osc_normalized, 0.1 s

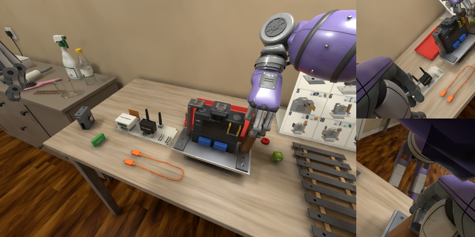R 482 -207 168, 0 2 -100, -92 38 1, 42, tips 15 17 125, 24 74 125, 6 75 126, -11 43 57. L 388 276 319, 0 0 -100, -77 64 0, 14, tips 15 -32 124, 23 -61 126, 7 -62 125, -10 -40 66. Base. Head 0 40. Camera 189 0 439, 77 0 -64, 0 -100 0

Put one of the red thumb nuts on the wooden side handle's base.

[0.000, 0.000, 0.000, 0.000, 0.000, 0.000, 0.12, 0.000, 0.006, 0.000, 0.000, 0.000, 0.000, 0.000, 0.000, 0.000, 0.000, 0.000, 0.017, 0.000, 0.000, 0.000, 0.000, 0.000, 0.000, 0.70, 0.000, 0.000, 0.000, 0.000, 0.000, 0.000, 0.000, 0.000, 0.000, 0.000, 0.000, 0.000, 0.000, 0.000, 0.000, 0.000, 0.000]
